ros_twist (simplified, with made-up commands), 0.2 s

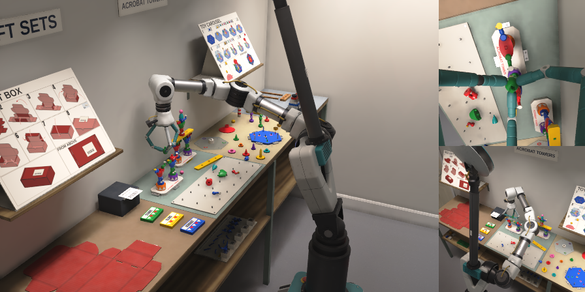R 695 51 136, 1 -2 -100, 70 -72 2, 16, tips 0 -14 167, 12 7 167, -13 8 167. Camera -229 1682 1002, 35 -84 -40, -92 -39 0

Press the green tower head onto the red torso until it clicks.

twist: {linear: {x: 0.002, y: 0.047, z: -0.008}, angular: {x: -0.02, y: 0.00, z: 0.72}}
gripper: {position: 0.001}
thumb: {thumb_x: 0.000, thumb_y: 0.000, thumb_z: 0.000}
index: {index_x: 0.000, index_y: 0.000, index_z: 0.000}
middle: {middle_x: 0.000, middle_y: 0.000, middle_z: 0.000}
